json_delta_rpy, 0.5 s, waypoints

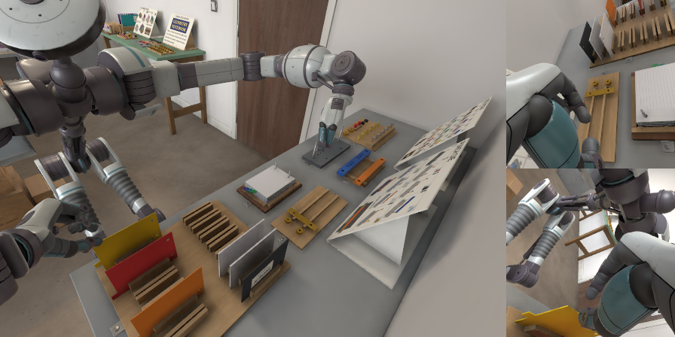R 501 -154 138, -5 56 -83, -93 28 25, 4, tips 21 40 153, 24 76 155, 9 54 93. L 713 488 161, 0 0 -100, -38 93 0, 12, tips 24 -35 133, 26 -81 135, 8 -54 93. Base. Camera 948 -196 584, -47 63 -62, 77 64 6

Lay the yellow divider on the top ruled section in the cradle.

{"right": {"position": {"x": 1.3, "y": -0.9, "z": -28.1}, "rotation": {"roll": -0.1, "pitch": 0.0, "yaw": 0.0}, "grip": 0.04, "thumb": {"thumb_x": -0.1, "thumb_y": -0.2, "thumb_z": 0.0}, "index": {"index_x": 0.0, "index_y": -2.0, "index_z": 0.0}, "middle": {"middle_x": 0.0, "middle_y": 0.1, "middle_z": -0.7}}, "left": {"position": {"x": 0.3, "y": 0.1, "z": -0.1}, "thumb": {"thumb_x": 0.1, "thumb_y": 0.4, "thumb_z": 0.0}, "index": {"index_x": 0.0, "index_y": 0.1, "index_z": 0.0}, "middle": {"middle_x": 0.1, "middle_y": -0.5, "middle_z": -0.8}}, "base": {"forward": 0.0, "left": 0.2, "turn_left": 0.0}}
